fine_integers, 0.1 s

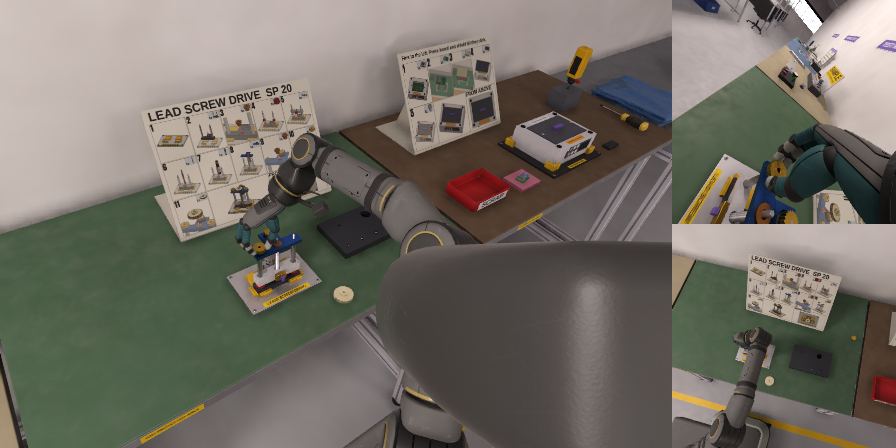R 537 -31 136, 0 0 -100, 26 97 0, 17, tips 13 24 104, 20 53 105, 5 54 105. Base. Camera -46 283 788, 57 -49 -66, -59 -80 9
53656,-3069,13644,-4112,-31121,38,1700,1276,2410,10423,2024,5346,10513,542,5393,10529,0,0,0

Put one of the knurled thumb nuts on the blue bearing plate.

53648,-3031,13526,-5597,-30887,42,215,1378,3702,10009,1911,4719,10335,522,4861,10312,2,4,1
